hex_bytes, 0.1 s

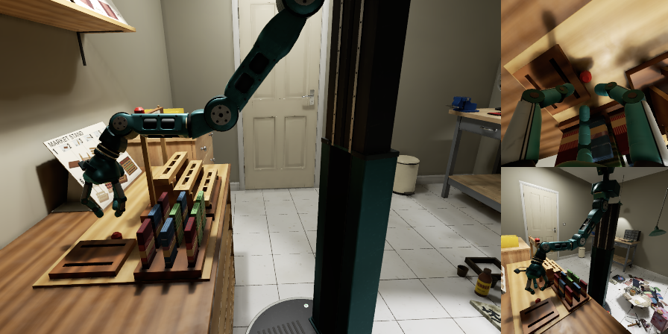R -406 360 712, -1 100 -2, 85 2 53, 38, tips 0 -28 153, 23 14 152, -24 14 152. Base. Camera 472, -1 32 95, 100 3 0

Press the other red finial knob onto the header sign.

82681583D7EC7FF80EBDA800800800800800800800800800800800800
